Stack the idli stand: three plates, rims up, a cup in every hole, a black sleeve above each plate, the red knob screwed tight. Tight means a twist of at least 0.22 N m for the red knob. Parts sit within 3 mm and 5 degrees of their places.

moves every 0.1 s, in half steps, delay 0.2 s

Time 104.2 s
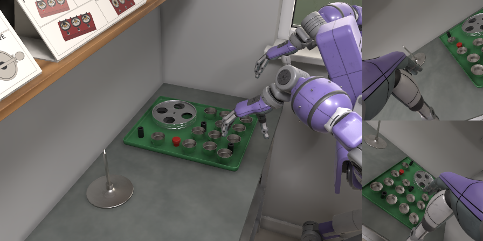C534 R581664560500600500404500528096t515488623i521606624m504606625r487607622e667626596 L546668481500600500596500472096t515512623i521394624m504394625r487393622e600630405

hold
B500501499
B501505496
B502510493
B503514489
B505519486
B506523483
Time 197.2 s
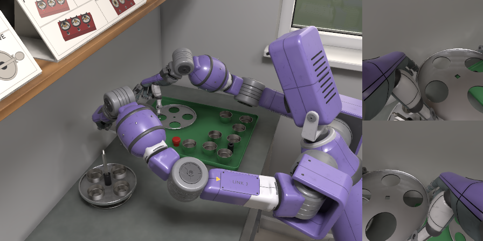C534 R464685536478594474426501568074t514486621i515606623m506544574r490540566e558676550 L441685503518594528586498449074t515514622i515393623m506456574r490460566e501670429

R462502412t505506502i505487504 L473504438t505487504i505513504
R472502435t505506502e494454452 L481500460i505513504e499502489
R486500463t506506503 L495498486e500496497
R495496483499498502500t506506502 Lt506486504e500498500
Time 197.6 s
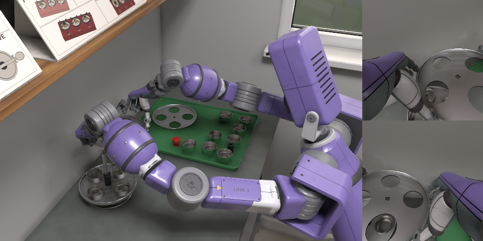C534 R457686520478594475427501569074t513486621i514605624m506544574r490540566e553669536 L433686488518594528586499449074t514514622i515394623m506456574r490460566e502671424

Rt504507502 L507498511t506486504
Rt506506502i506487504 Li505515504
Rt505506502
Rt507506502 Li506515504
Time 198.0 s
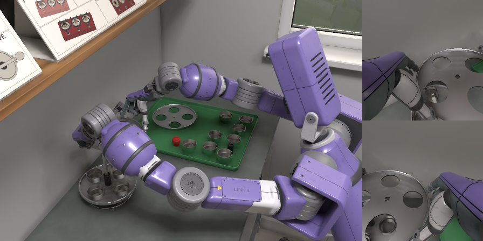C534 R457686519477594475428501569074t512486621i515605624m506544574r490540566e553668535 L433686487518594528586499448073t515513623i515394623m506456574r490460566e502671424

Rt505506502 Lt507486504 B500501500
L507498511 B499504498
Rt506506502 B498509495
Rt505506502 Lt507485504 B496515492
Lt506485504 B495520489
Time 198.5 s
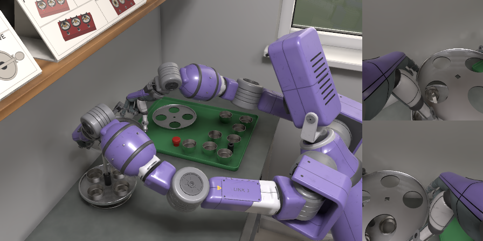C534 R457685519477594475429501570074t512485620i515604624m506544574r490540566e553668534 L433686486519594528585499448073t515513623i515394623m506456574r490460566e501671423

B494524486
Ri506487503 Lt506484504 B493529484
B493533481
B492535480
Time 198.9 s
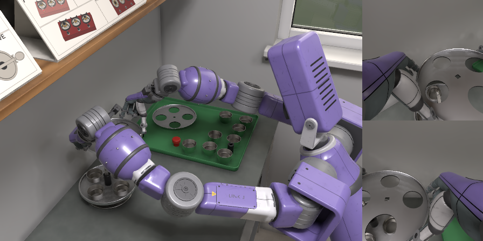C534 R456686516476594476431501573074t512485620i515604624m506544574r490540566e553668526 L431686484520594527583499444073t515513623i515394623m506456574r490460566e496671418

B492536480
Rt505507503 B491537479
B492536479
B492535481
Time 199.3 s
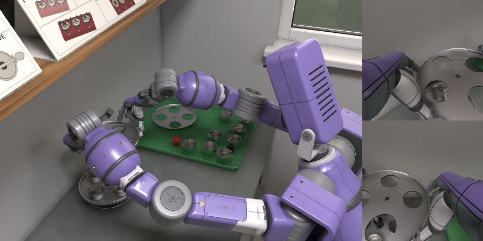C534 R454686510474594478436501577074t512485620i515604624m506544574r490540566e552668515 L427686480521594526580499439073t515513623i515394623m506456574r490460566e489671410

Rt507507502 B492533482
Rt506507502 B493529483
Rt506506502i506487504 B494526485
Li505515504 B495522488
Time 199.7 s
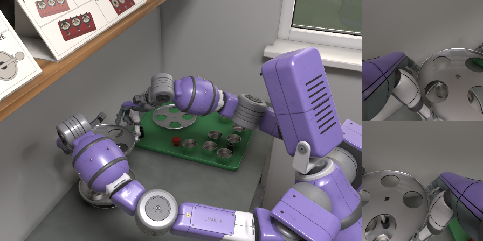C534 R453686505473594479440501580074t513485621i515604624m506544574r490540566e551668505 L424686477523594525576499435073t515512623i515394623m506456574r490460566e481671404

Rt502507502 B496517490
Rt504507502 Lt507484504 B497511493
Rt506506502 B499506497
hold
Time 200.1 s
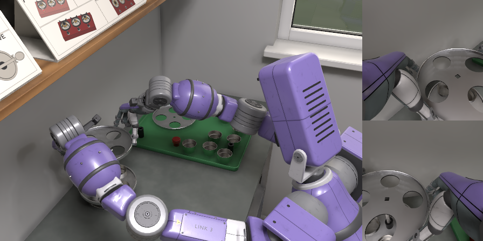C534 R451686503473594480443501582073t512486620i515605624m506544574r490540566e550668500 L422686475524594524574499433073t515512623i515394623m506456574r490460566e477671401

Rt503507502
Rt506506502
Rt507506502
Rt506506502 Lt507485504
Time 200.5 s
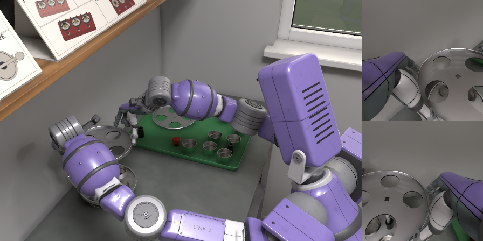C534 R451686503473594480443501582073t512486620i515605624m506544574r490540566e549668500 L422686475524594524574499433072t515512623i515394623m506456574r490460566e477671400

Rt506506503
hold
Rt506506502
Rt502507502
Rt506506502 Li504515504
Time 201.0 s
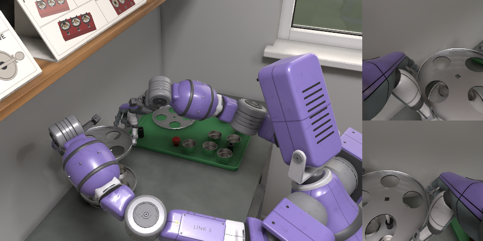C534 R451686503473594480443501582074t512485621i515604624m506544574r490540566e549668500 L422686475523594524574499433072t515512623i515394623m506456574r490460566e477671400

Rt505506502
Rt507506502
Rt504506502
Rt505506502 L510498510501504498500
Rt507506502
Rt504506502 Li505515504
Rt505507502
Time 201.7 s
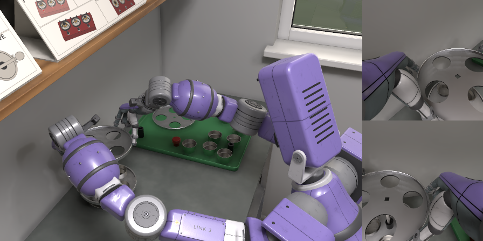C534 R451686503473594480443501582073t512486620i515604624m506544574r490540566e549668500 L422686475524594524574498432072t515512623i515394623m506456574r490460566e477671401

Rt506506502
Rt505506502
Rt507506502
R495500486t505506502 L510500510502504501500
R498504483499496502500t507506502 L508502509502506501500
R499508482499498502500t504506502e499500504 L509506507t508484504
R498508483t506506502e500496503 L511506509501508498500
R498508483499498502500t504506502e502496504 L511506509
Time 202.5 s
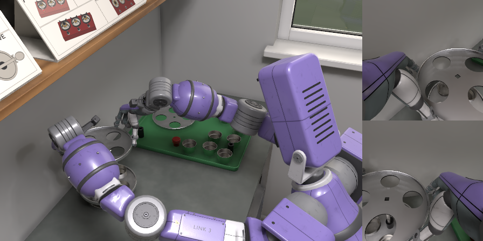C534 R452687502472594480444501583074t513485620i515604624m506544574r490540566e550668501 L422687475524594524573499432072t515512623i515394623m506456574r490460566e477672400

R498508483t506506502e502496504 L510506510502506501500
R497510485t504506502e499500502 L510508510
R495508486t504507503e500498500 L510508510
R494510488e500496500 L510508510
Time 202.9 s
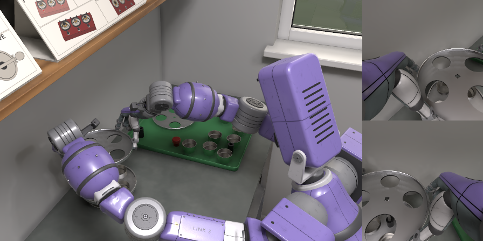C534 R452689502472594481445500583074t512485620i515604624m506544574r490540566e551668502 L422689475524594523571499430072t515512623i515394623m506456574r490460566e477673400

R495510486e500496500 L510510510
R495510486t507506502e497498500 L510508510
R495510486e497502500 L511510509t507485503
R495508486t504506502e500496500 L510506510
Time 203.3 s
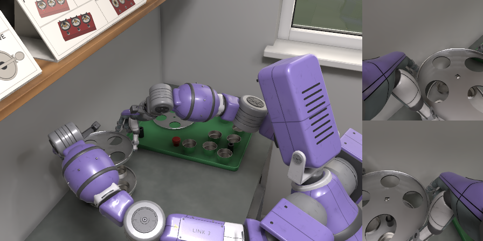C534 R452691502472594481445501583073t512486621i515604624m506544574r490540566e552668503 L422691475524594523571499430072t515512623i515394623m506456574r490460566e476675399

R495512486t506506502e500496500 L510510510
R494510488t502507502e498496499 L510508510
R494508488t506506502e498496499 L510506510t507485504
Rt505506502e497500498
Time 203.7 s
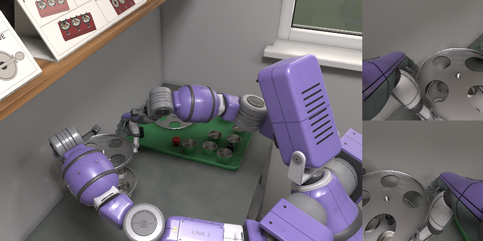C534 R452693502472594481445501583074t513485621i515604624m506544574r490540566e552667504 L422693475524594523572499430072t515512623i515394623m506456574r490460566e476675398

Rt506506502 L510502510i506515504
Rt507506502
Rt506507502
hold
hold
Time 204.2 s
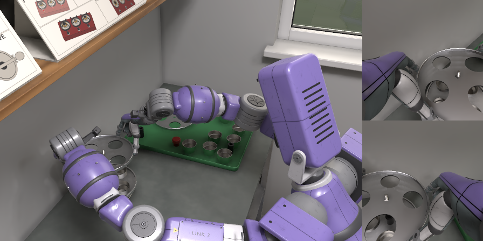C534 R452694502472594481445500583074t513485620i515604624m506544574r490540566e552667505 L422694475524594523572499430072t515512623i515394623m506456574r490460566e476676398

Rt504507502
Rt506506502
R495500486498496499500
R495504486t502507502 L510500510
R495520486 L510518510
R494540488 L510540510
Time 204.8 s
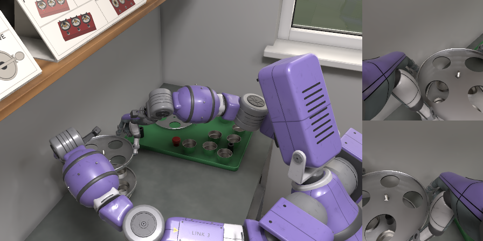C534 R452695502472594481445501583074t512485620i515604624m506544574r490540566e552667504 L422695475524594523572499430072t515512623i515394623m506456574r490460566e476676398

R494558488 L510558510
R494568488 L511566509
R495564486 L511562509
R495552486t508510504i505482504 L510550510t504490503i503516505
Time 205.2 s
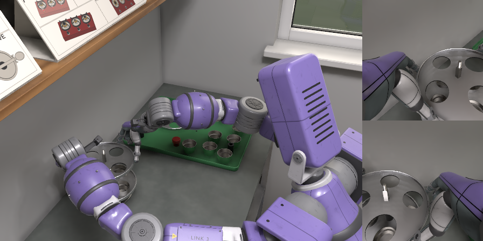C534 R452706502472594481445501584073t511486620i515604624m506544574r490540566e552673507 L422706475524594523572499430072t515512623i515394623m506456574r490460566e475682394

R497536488t506511505e503514505 L511536511t501492502i501515504m500500499r500500498
R494524488 L511524509t500490503i500517504m500500497r500500497
R494510488t505512504 L511512509t503489503i502515503
Rt507512504i504483504 Lm500500497r500500497
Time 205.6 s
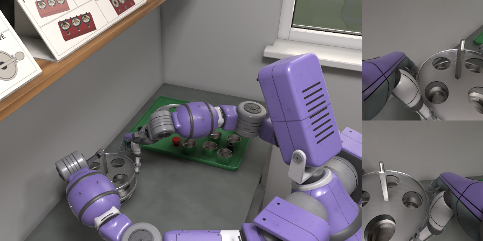C534 R452714502472594481445501583072t511486622i516603624m506544574r490540566e553676509 L422714475524594524572499430071t512513622i512398624m506456573r490460565e475686392

Rt509513504 Lm500500497r500500497
R495502486499496502500t508512503
Lm500500497r500500497
Ri503483504
